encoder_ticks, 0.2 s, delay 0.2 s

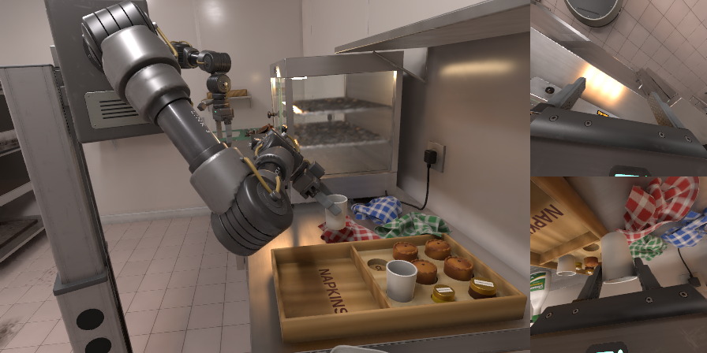R joints 20 39 -47 123 -16 -102 99, 485 -306 136, 58 -40 -71, 57 82 0, 54. L joints 97 51 -105 126 -79 -2 164, 416 325 225, 0 0 -100, 0 100 0, 110. Torso joints 945. Base. Camera 32 -913 456, 39 87 -30, 90 -43 -7
2280,2492,1510,3453,1866,890,3169,54,3153,2632,848,3485,1145,2023,3917,110,945,0,0,2048

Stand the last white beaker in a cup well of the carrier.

2221,2530,1646,3395,1950,947,3064,53,3154,2632,848,3485,1145,2023,3917,110,945,0,0,2048
